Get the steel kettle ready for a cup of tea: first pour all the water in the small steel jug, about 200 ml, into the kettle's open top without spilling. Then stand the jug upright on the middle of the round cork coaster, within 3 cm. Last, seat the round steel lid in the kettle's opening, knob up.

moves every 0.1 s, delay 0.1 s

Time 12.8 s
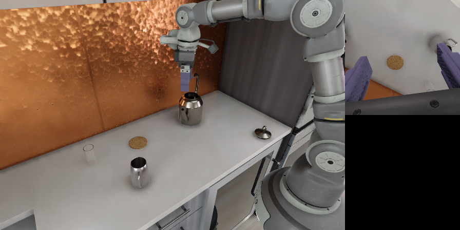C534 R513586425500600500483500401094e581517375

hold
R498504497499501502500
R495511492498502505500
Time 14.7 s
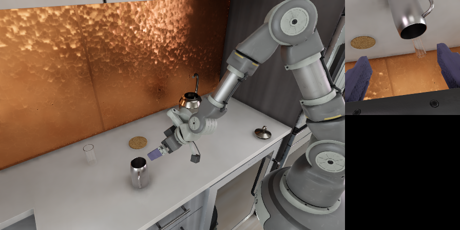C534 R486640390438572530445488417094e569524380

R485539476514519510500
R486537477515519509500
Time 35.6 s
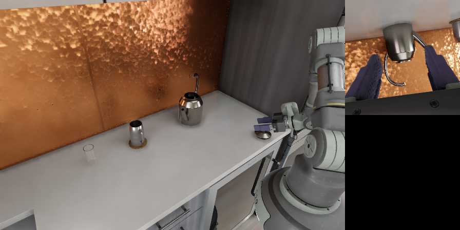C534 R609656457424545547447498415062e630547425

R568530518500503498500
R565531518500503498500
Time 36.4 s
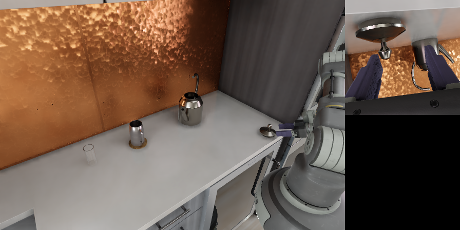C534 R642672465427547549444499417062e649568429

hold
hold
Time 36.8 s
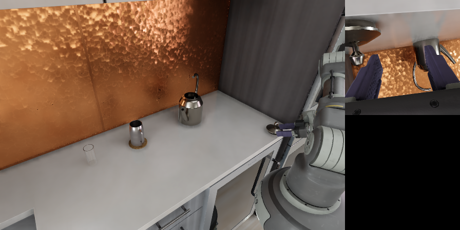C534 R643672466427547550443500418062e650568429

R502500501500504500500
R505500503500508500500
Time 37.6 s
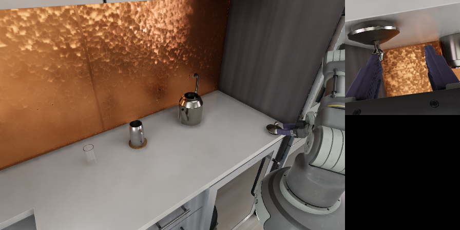C534 R649673470447547571420500440062e651566427

R512503516500523499500
R506505524500519500491
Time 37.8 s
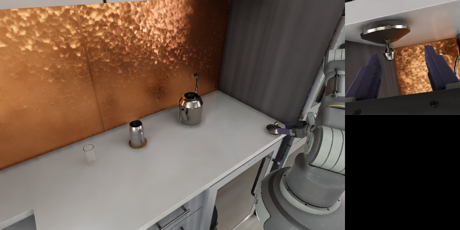C534 R651673471455547576414500449062e651565427

R498507530500513500500
R492508532500507500488
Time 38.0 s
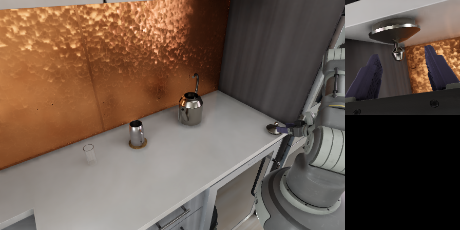C534 R652674475463547580409500458059e650565427

R489507530
R489506525
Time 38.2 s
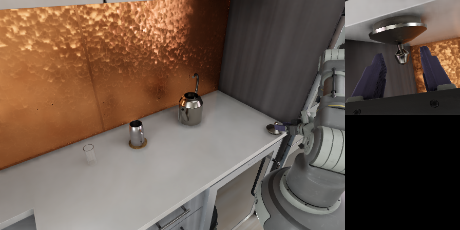C534 R650676482466547581408500462050e647567430

R492504517
R496502510
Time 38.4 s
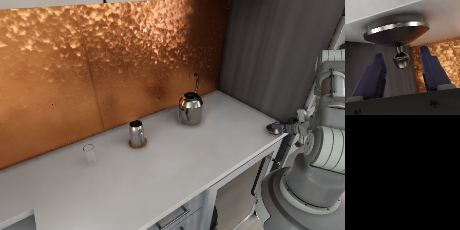C534 R648676484466547581408500462050e647567430

hold
hold
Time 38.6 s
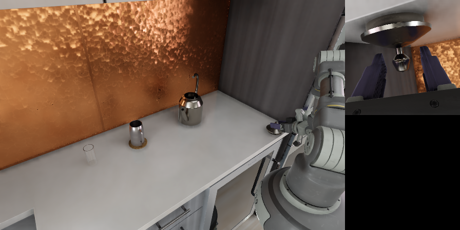C534 R648677486466547582408500462050e646568431

hold
R500500500500501500460
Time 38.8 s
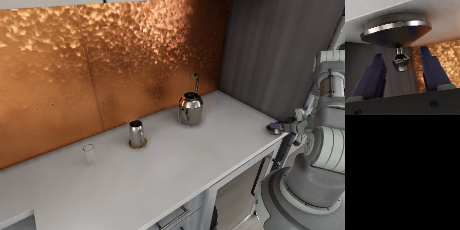C534 R648677486466547582408500462050e646568431

R500500500500500500460
R499500500500500500460
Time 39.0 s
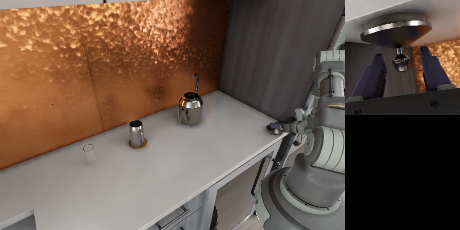C534 R648677486467547582407500462050e645568431

hold
R500500500500500500473
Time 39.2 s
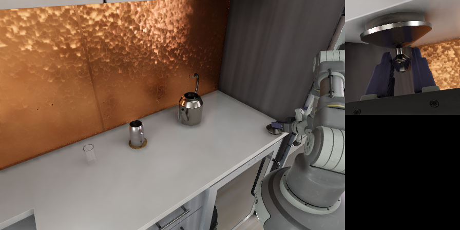C534 R648677486466547582407500462023e645568431

hold
R500500500
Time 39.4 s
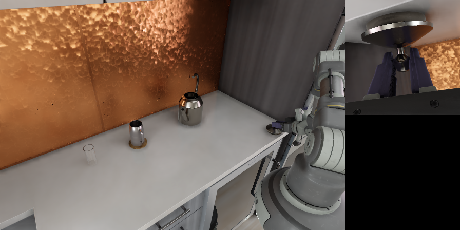C534 R648677486466547582408500462023e645568431

hold
hold
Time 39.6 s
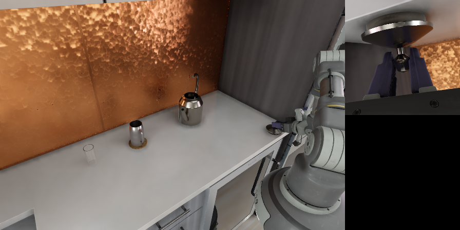C534 R648677486466547582408500462023e645568431

hold
hold
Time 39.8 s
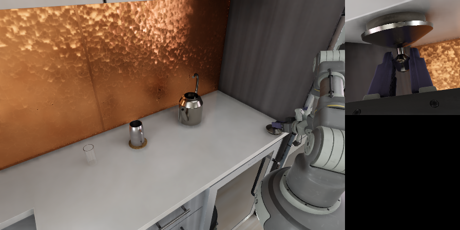C534 R648677486466547582408500462023e645568431

R499489500
R498478500
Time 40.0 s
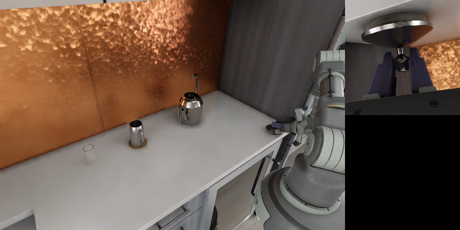C534 R648677486466547582407500462023e645568431

R492463502500498500500
R483454504501495501500
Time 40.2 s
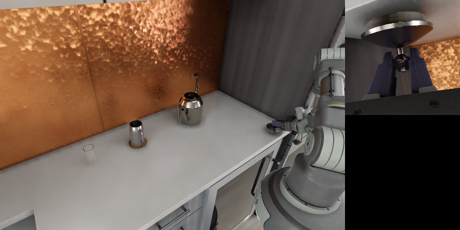C534 R647673486467547582407500462023e645565430

R467453507502491501500
R452457510502488502500
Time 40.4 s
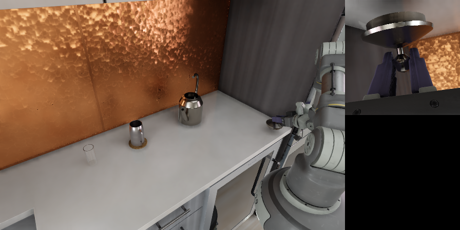C534 R645666487464547581408500460023e643559428

R439464512503485503500
R432469514503483503500
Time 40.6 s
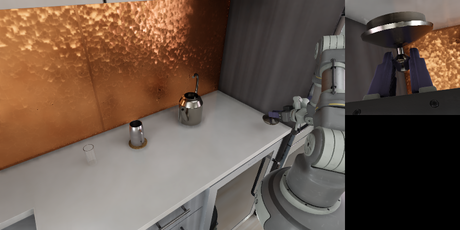C534 R634657489457545578412499452023e637552426

R429473514503481504500
R428473514503481504500
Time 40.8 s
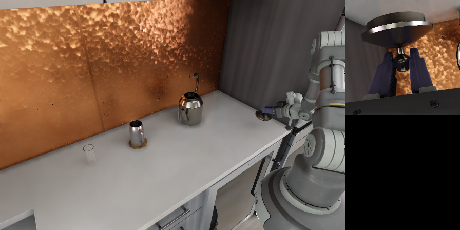C534 R623653492448543574418499443023e632549425

R428473514503481504500
R428473514503481503500
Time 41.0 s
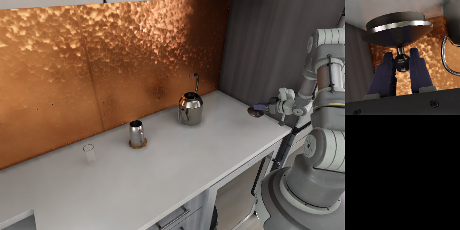C534 R611649494440541569424498435023e628547425

R428474513503481503500
R428474513503481503500
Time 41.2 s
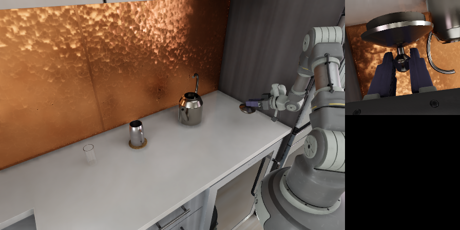C534 R600645497432539562432498427023e624546425

R429474513503481504500e480499502
R429474513504482504500
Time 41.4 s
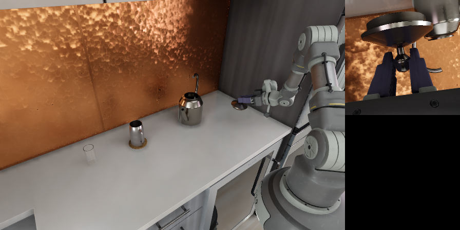C534 R591642498427537557438498422023e622546426

R430474513504482504500
R431475513503483503500
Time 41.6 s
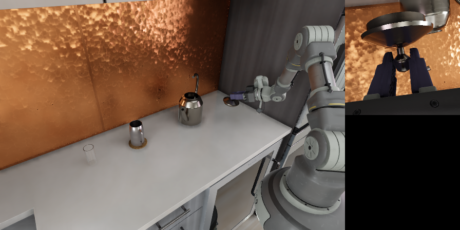C534 R580638501421535550446498416023e619546426

R432478513503484503500
R436482513502487502500
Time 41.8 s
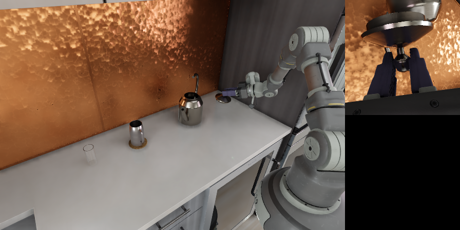C534 R566633504414532541457499410023e613548427

R439487513502490502500
R443490514502493502500
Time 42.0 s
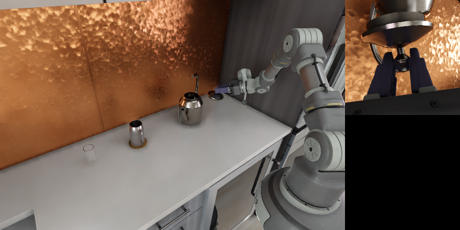C534 R558631505412531536462499408023e611549428

R446494514501495501500
R449498514501497501500
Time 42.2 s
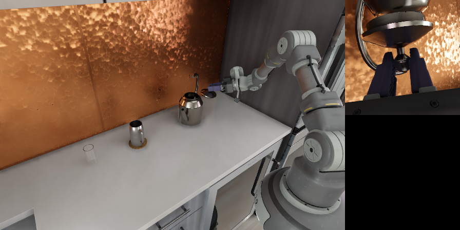C534 R547629508410530532466500406023e605552430

R451501515
R454503515
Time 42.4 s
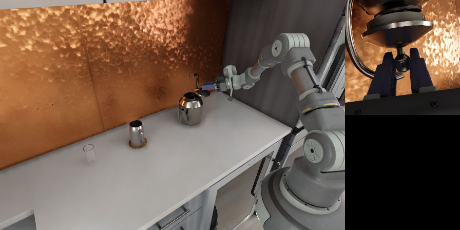C534 R539629511410530530468500405023e601555431

R460503513
R468503511
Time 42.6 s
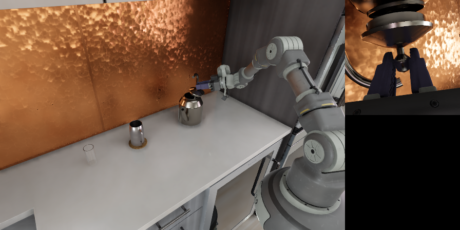C534 R533630513409530530468500405023e599556432

R480501507
R490501504
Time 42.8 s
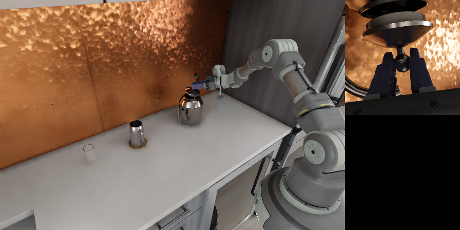C534 R528630514409529530468500405023e596559433

hold
hold
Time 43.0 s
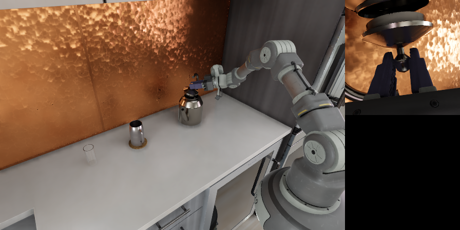C534 R526630515410529531468500405023e595560433

hold
R500504499
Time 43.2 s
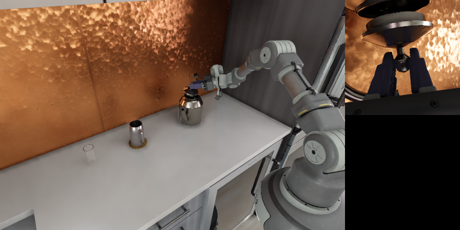C534 R526630515410529531467500405023e595560433

R500508499
R501510499
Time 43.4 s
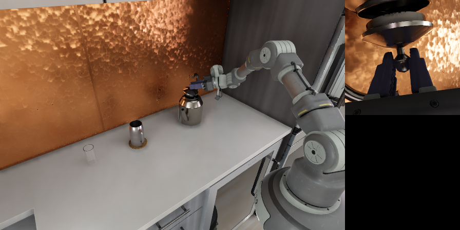C534 R526631515410529531467500405023e595560433

R502510499
R504507498
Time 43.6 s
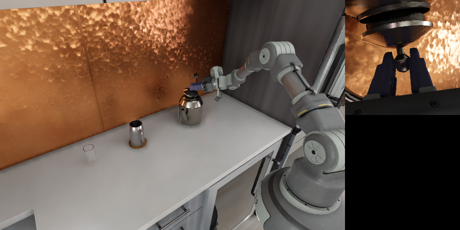C534 R526633515410529531467500405023e595561434

R507504497
R508502497499500499500
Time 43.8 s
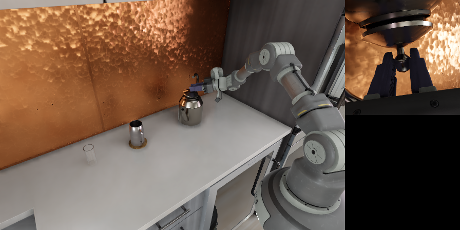C534 R527634515410529531467500405023e595562434

R507502498499499498500
R503503499498499495500
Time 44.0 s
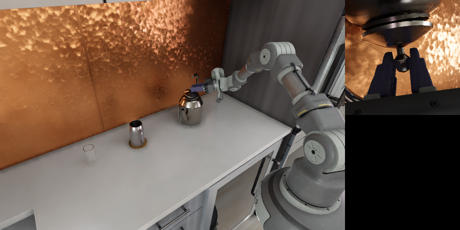C534 R529635514410530531468500405023e596561434

R499505500498500492500
R497506502497500489500
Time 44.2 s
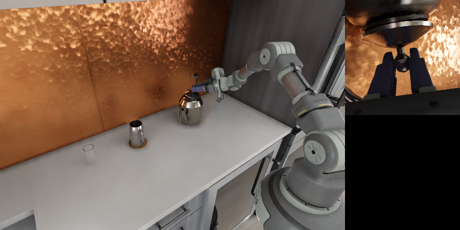C534 R528635514411533530468500405023e595561434

R495507502496501488500
R495506502496500489500
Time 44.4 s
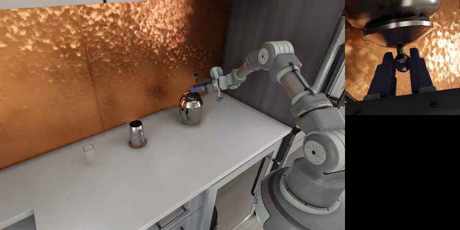C534 R527636514413540529468500405023e592560433

R496505502497501491500
R497504501499500495500
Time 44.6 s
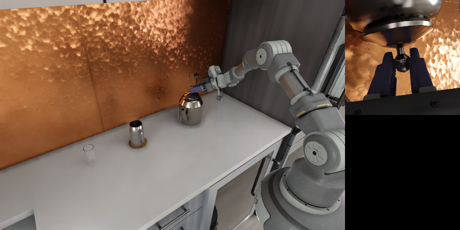C534 R527637515415544528468500405023e591560432

hold
hold
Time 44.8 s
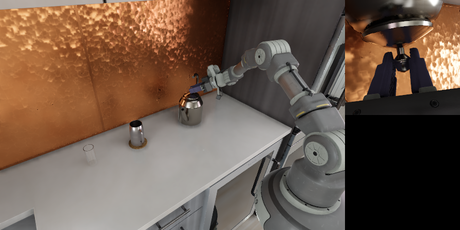C534 R527637515417547529468500405023e590559432

hold
R500500500500500500500
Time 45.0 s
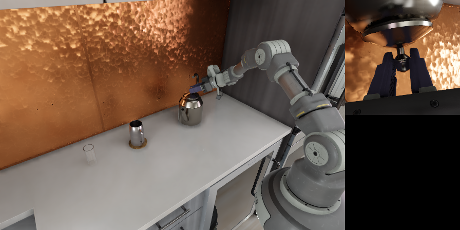C534 R527637515416547529468500405023e590560432

hold
hold
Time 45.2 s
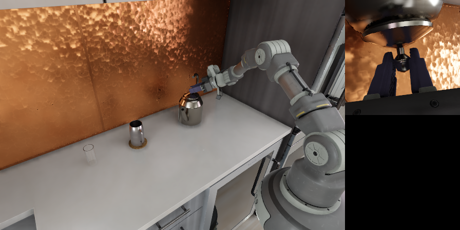C534 R527637515416547529468500405023e590560432

hold
hold
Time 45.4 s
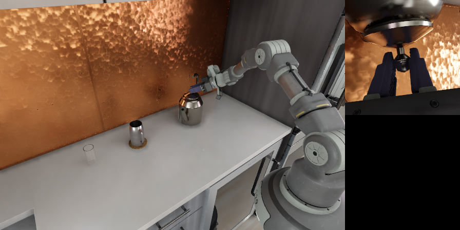C534 R527637515416547529468500405023e590559432

hold
hold
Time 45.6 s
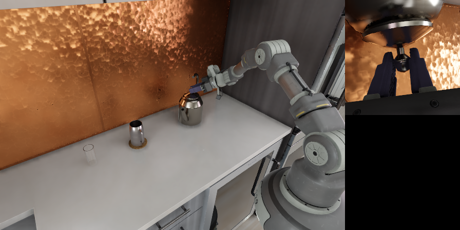C534 R527637515416547529468500405023e590559432

hold
R500500500500500500529
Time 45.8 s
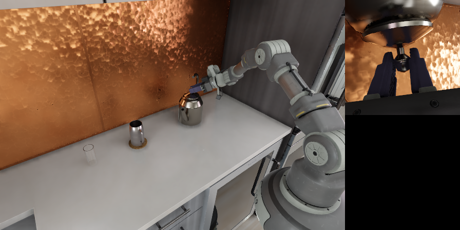C534 R527637515416547529468500405023e590559432

hold
hold
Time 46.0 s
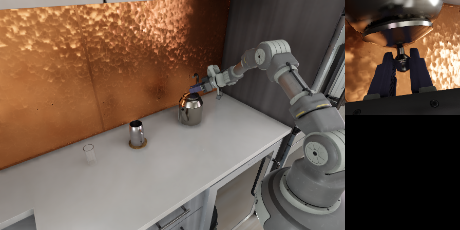C534 R527637515416547529468500405023e590559432

hold
hold
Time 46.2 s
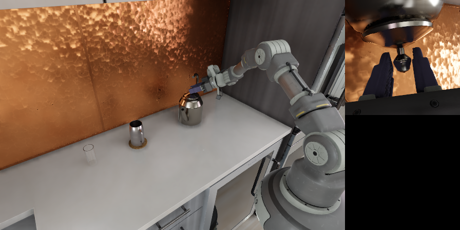C534 R527638515416547529468500405041e590559432

hold
R502498499
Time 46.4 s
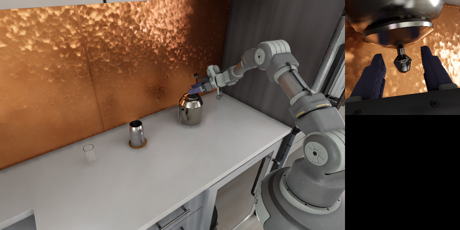C534 R527638515416547529468500405052e590560432

R509496497
R518493494500500500505
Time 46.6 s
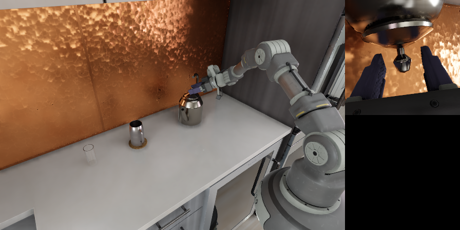C534 R527637515416547529468500405052e590559432

R530488490
R539482486500500500521
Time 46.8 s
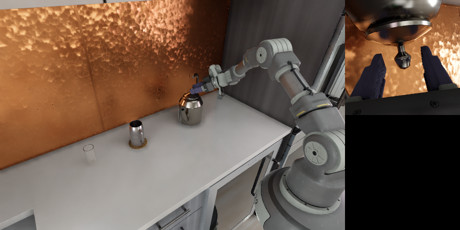C534 R530636514416547529468500405052e591558431

R548476484
R554471482500500499515
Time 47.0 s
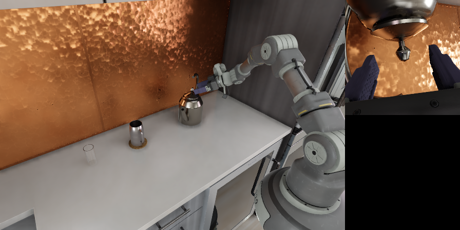C534 R536634512417547529467500405073e593554430

R555469481
R552470482499499500506
